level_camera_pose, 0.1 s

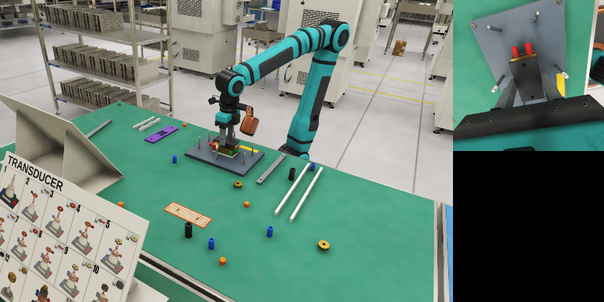R 33 586 1094, 0 100 0, 49 0 87, 50. Camera 1460, 3 50 86, 100 -6 0
R508646524500600500549500587050

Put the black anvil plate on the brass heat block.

R508647523500600500549500587040
